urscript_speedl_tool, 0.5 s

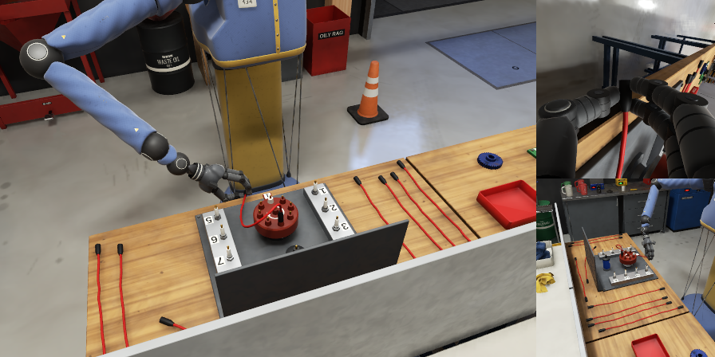R -128 1001 1038, 78 62 10, 59 -77 24, 9, tips 0 -17 176, 15 14 178, -15 14 178. Base. Camera 1003, -3 67 74, 100 4 0

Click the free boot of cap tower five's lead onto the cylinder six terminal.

speedl(in_tool([0.001, 0.002, -0.002, 0.00, 0.00, 0.00]), a=5)
rq_move(255)
set_thumb([0.000, 0.013, -0.009])
set_index([0.000, -0.014, -0.009])
set_middle([0.000, -0.015, -0.011])
set_base([0.000, 0.000, 0.000])
